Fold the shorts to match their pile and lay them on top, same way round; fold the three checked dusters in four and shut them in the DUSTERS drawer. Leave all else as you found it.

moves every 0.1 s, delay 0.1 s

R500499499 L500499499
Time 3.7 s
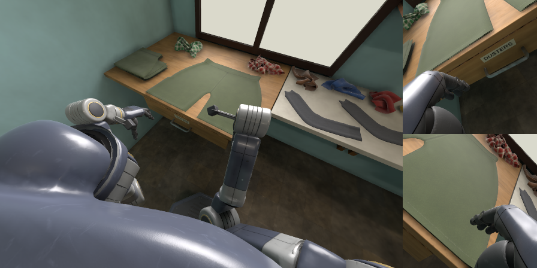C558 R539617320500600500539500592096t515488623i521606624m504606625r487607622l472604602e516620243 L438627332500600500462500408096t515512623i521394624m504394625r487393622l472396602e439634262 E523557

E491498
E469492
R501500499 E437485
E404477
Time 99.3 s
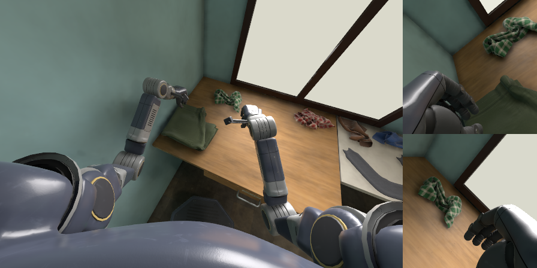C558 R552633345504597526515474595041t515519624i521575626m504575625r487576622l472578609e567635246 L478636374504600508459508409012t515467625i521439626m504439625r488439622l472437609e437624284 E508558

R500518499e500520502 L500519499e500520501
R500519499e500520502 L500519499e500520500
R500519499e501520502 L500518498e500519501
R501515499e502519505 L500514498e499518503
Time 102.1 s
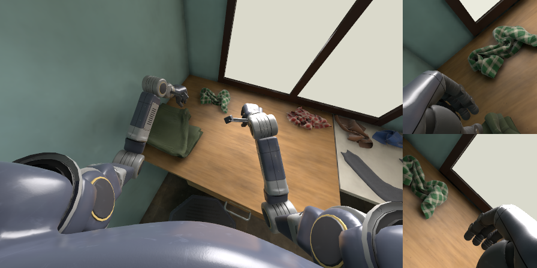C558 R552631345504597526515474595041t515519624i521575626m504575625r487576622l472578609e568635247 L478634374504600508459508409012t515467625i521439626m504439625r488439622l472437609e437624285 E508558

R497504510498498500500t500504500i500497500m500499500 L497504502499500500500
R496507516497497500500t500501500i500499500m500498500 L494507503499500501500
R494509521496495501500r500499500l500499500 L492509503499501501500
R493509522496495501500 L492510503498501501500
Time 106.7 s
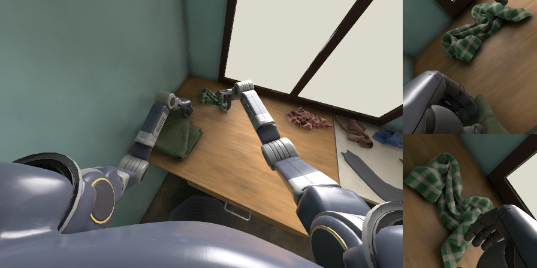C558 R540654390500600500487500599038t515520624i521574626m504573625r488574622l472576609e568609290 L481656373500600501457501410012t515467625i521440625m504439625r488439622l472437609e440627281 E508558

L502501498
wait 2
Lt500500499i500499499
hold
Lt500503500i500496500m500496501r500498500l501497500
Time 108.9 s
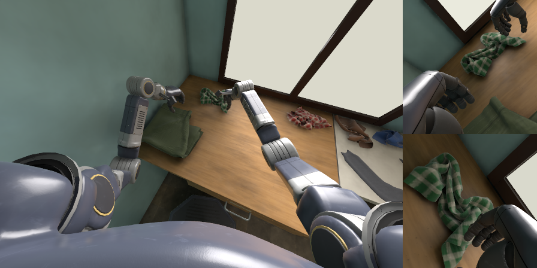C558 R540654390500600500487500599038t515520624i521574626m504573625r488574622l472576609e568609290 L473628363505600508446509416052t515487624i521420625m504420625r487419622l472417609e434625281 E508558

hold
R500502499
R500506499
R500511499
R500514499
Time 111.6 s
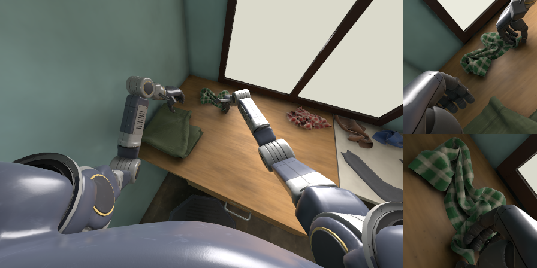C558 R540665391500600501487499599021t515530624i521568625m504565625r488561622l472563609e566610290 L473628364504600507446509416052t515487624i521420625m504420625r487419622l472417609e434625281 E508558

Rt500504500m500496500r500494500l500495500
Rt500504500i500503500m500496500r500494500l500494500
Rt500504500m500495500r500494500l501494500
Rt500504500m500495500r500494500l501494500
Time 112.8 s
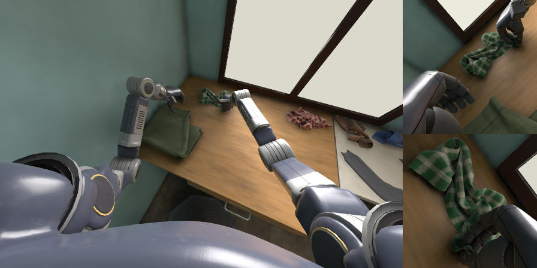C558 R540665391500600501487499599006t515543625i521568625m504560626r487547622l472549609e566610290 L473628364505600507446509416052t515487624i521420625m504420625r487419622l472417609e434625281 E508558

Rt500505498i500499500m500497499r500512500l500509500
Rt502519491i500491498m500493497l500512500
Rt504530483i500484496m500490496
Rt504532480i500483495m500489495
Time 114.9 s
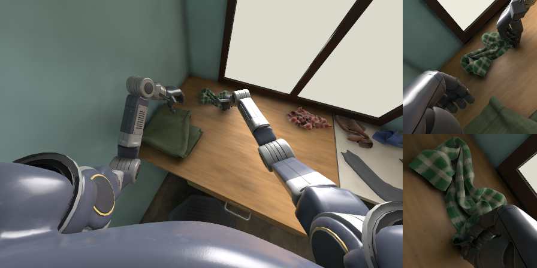C558 R540665391500600501487499599000t517550622i521565624m503560625r487559622l472561609e566610290 L473629364504600507446509416052t515487624i521420625m504420625r487419622l472417609e434625281 E508558

R500486498e505496502
R500482498
R501480496501500500500
R501476492503501500500
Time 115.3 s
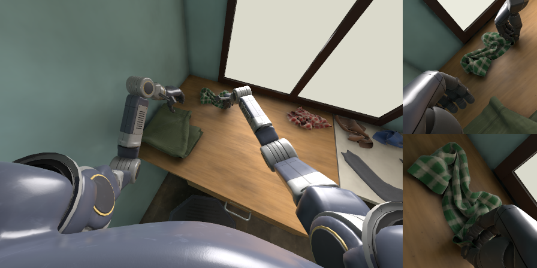C558 R540660390500600500487500599000t517550622i521565624m503560625r487559622l472561609e568609289 L473628363504600507446509416052t515487624i521420625m504420625r487419622l472417609e434625281 E508558

R501473488504502500500
R501471487504503501500
R501471487505502501500
R501472487505502500500
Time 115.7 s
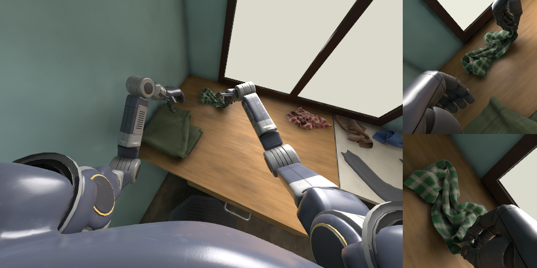C558 R540649387499600506490494599000t517550622i521565624m503560625r487559622l472561609e571613285 L473629363504600507446509416052t515487624i521420625m504420625r487419622l472417609e434625281 E508558

R501472487504503500500
R501471487504502500500
R501473487504502500500
R501478490504502501500
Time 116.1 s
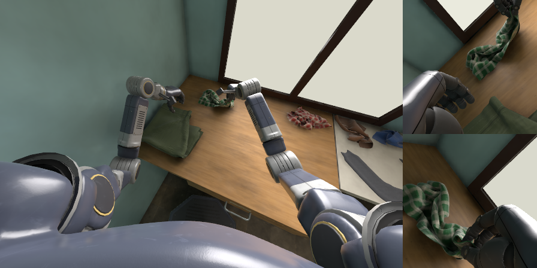C558 R541636381499599513494487599000t517550622i521565624m503560625r487559622l472561609e573617281 L473629363504600507446509416052t515487624i521420625m504420625r487419622l472417609e434625281 E508558

R500484493
R500491495501500500500
hold
hold
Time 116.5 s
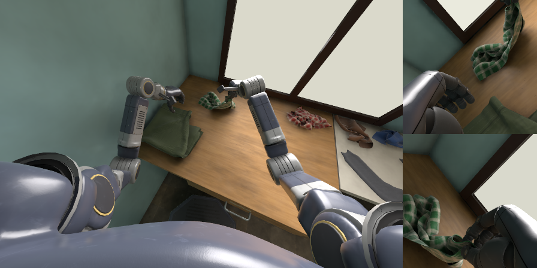C558 R541629378499598517496483598000t517550622i521565624m503560625r487559622l472561609e573617280 L473629363504600507446509416052t515487624i521420625m504420625r487419622l472417609e434625281 E508558

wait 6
R498499499 L499499499 B500500499
R495499500 L496499499500499500500 B500499497
R491499502500499500500 L492499498 B500498494
R487500503500498500500 L488500498500498500500 B499497491
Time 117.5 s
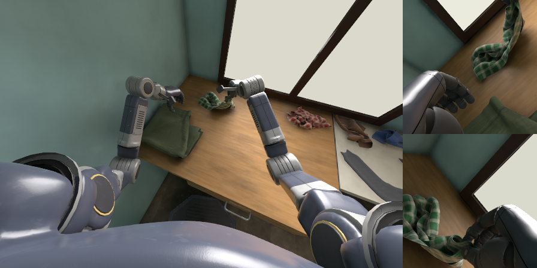C558 R540629379499599517495483598000t517550622i521565624m503560625r487559622l472561609e573617280 L472628363504600507447509416052t515487624i521420625m504420625r487419622l472417609e434625280 E508558

R484500503500497500500 L485500498500497500500 B499496488
R480498503501497500500 L481499496500497500500 B499496485
R476499504501497500500e494492510 L479499496500497500500 B499495483
R474500505500496500500 L476499496500496500500 B498494481
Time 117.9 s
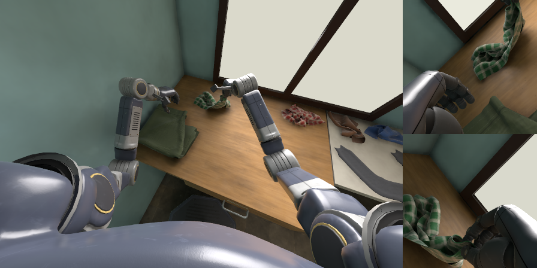C558 R533629380499598517492483598000t517550622i521565624m503560625r487559622l472561609e570616283 L465629363504600507450509414052t515487624i521420625m504420625r487419622l472417609e433626278 E508558

R473499505500496500500 L475499495500496500500 B498494480
R471499504500496500500 L475499494500496500500 B498494479
R470498504500496500500 L473499494500495500500 B498494478
R470499504500496501500 L473499494500496501500 B498494478
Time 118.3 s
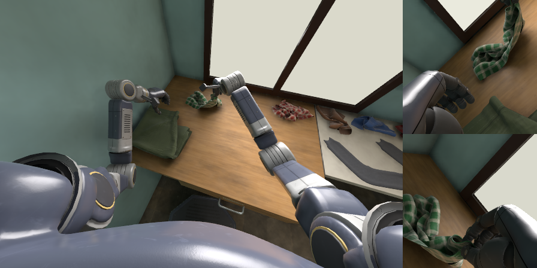C558 R520629383498599517486483597000t517550622i521565624m503560625r487559622l472561609e566612288 L454629361504600508455509411052t515487624i521420625m504420625r487419622l472417609e431627275 E508558

R470499503501496501500 L474499494500496501500 B499494479
R472499502501496500500 L475499494500496500500 B499494480
R474499502500496500500 L477499493500496500500 B499494481
R477499501500496500500 L480500493500496500500 B498495483
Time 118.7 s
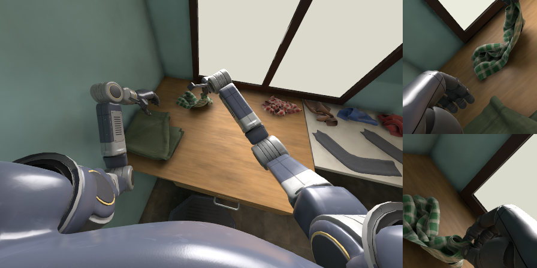C558 R506629385497599517480483596000t517550622i521565624m503560625r487559622l472561609e559608292 L442629359503600508461509408052t515487624i521420625m504420625r487419622l472417609e430628272 E508558

R480499500501497500500 L483499494500497500500 B499496485
R483499499501498501500 L485499494500498500500 B499496488
R487499500500498501500 L489499496 B499497490
R492499500 L493500497500499500500 B499498493
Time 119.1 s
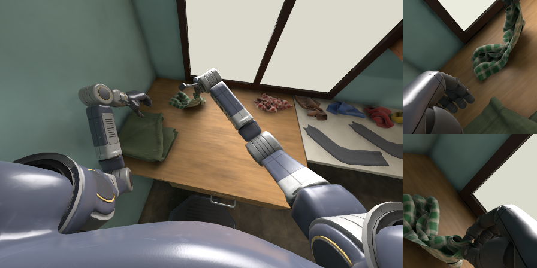C558 R497629385495598517475482595000t517550622i521565624m503560625r487559622l472561609e554605294 L433628356503600508466509406052t515487624i521420625m504420625r487419622l472417609e429628270 E508558

R497499499500499500500
hold
hold
L501499499
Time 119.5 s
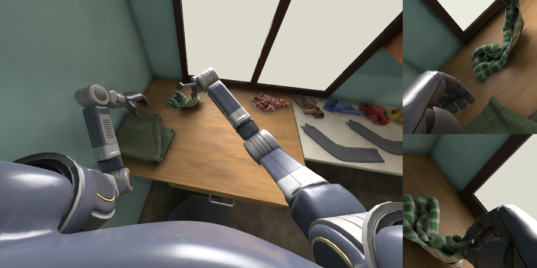C558 R494629386495599516473483595000t517550622i521565624m503560625r487559622l472561609e553604294 L431629355503600508467509406052t515487624i521420625m504420625r487419622l472417609e429629270 E508558

hold
hold
L504501505t500495500i500505500m500505500r500505500l500507500
L506504512499501500500l500509500
L509506519499503501500i500505500m500505500r500505500l500504500
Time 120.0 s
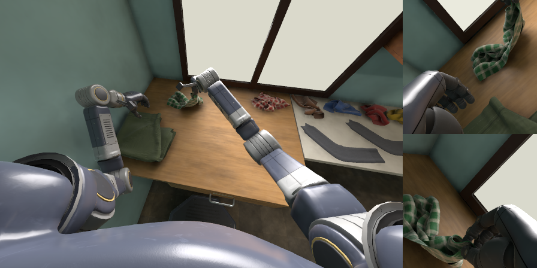C558 R495629386495599516473483595000t517550622i521565624m503560625r487559622l472561609e553605294 L432629357503600508467509406050t515486624i521421625m504420625r487420622l472418610e429628270 E508558

L512507524499503501500t499496500i500505500m500505500r500505500l500503500
L513508526498503501500t499496500
L513508526499503501500
L512509526499503501500t500497500i500502500
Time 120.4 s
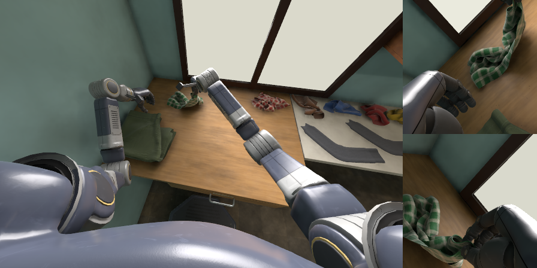C558 R495629385495599516473483595000t517550622i521565624m503560625r487559622l472561609e553605294 L436633367503600505462505408038t515481624i521428625m504427625r487427622l472425610e427625277 E508558

L512509526499503501500t501491499i500505499m500502500
L513508526499503501500t500498500i500502500m500501500
L513508525499502501500t500501500i500499500
L513508525499502501500m500499500
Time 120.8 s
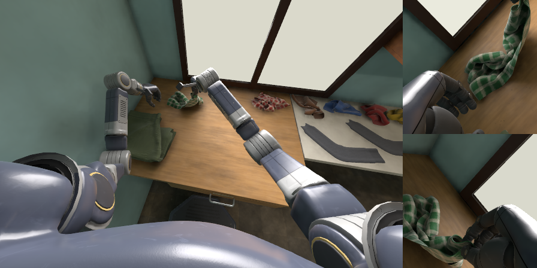C558 R495629385495599516473483595000t517550622i521565624m503560625r487559622l472561609e553605294 L441637379501600502458503409029t515474624i521431625m504429625r488428622l472426610e427620286 E508558

L512508526499503501500
L511512524500503501500
L510516521500502501500
L509519519500502500500
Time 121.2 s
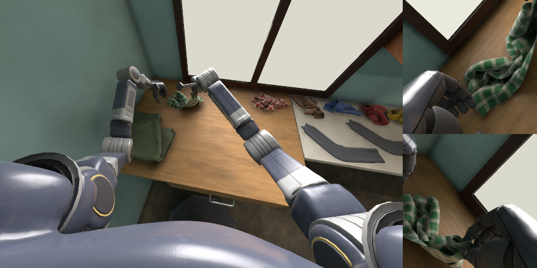C558 R495629385495599516473483595000t517550622i521565624m503560625r487559622l472561609e553605294 L446642391500600500454500411034t515478624i521429625m504428625r488428622l472426610e429613295 E508558

L507520518501502500500
L505517514
L505511509501501500500
L503505503
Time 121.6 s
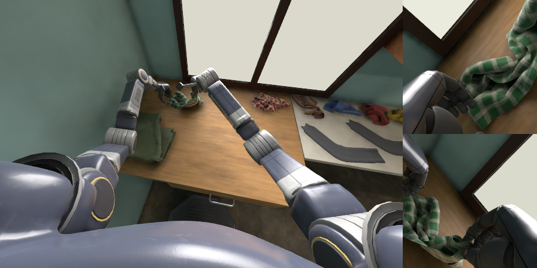C559 R494629385495599516473483595000t517550622i521565624m503560625r487559622l472561609e553605294 L449651399500600499452500412034t515478624i521429625m504428625r488428622l472426610e433608301 E508558

hold
hold
L500499499
hold
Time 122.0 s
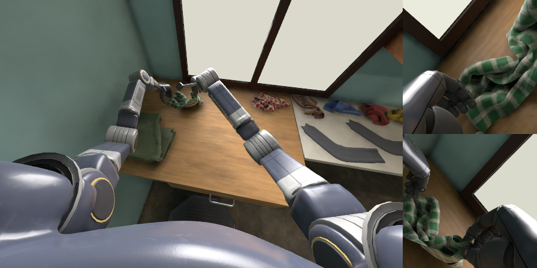C558 R494629385495599516473483595000t517550622i521565624m503560625r487559622l472561609e553605294 L450652400500600500451500413034t515478624i521429625m504428625r488428622l472426610e434608302 E508558

L501500499
L501503498
L501507498
L501509498
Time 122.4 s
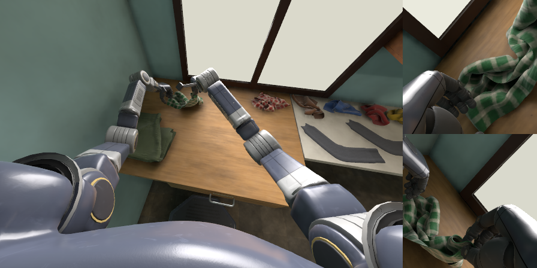C558 R494629385495599516473483595000t517550622i521565624m503560625r487559622l472561609e553605294 L450654400500600500451500413034t515478624i521429625m504428625r488428622l472426610e434608302 E508558

L501511499
L501511499
L501511498
L501512498
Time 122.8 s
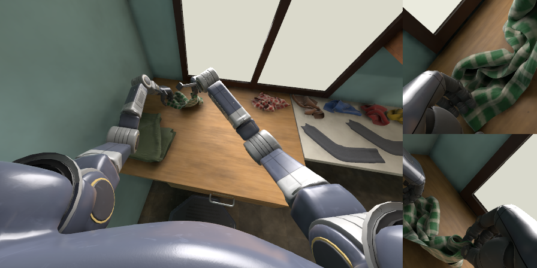C559 R494629385495599516473483595000t517550622i521565624m503560625r487559622l472561609e553605294 L450659400500600500451500413034t515478624i521429625m504428625r488428622l472426610e435608302 E508558

L501511499
L501508499
L500505499
L500505498
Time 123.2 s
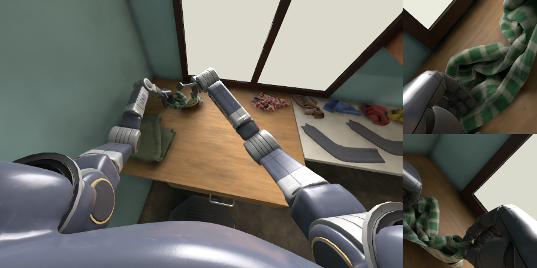C558 R494629385495599516473483595000t517550622i521565624m503560625r487559622l472561609e553605294 L450664401500600500451500413034t515478624i521429625m504428625r488428622l472426610e436609302 E508558

L501504498
L501504498
hold
Lm500500501
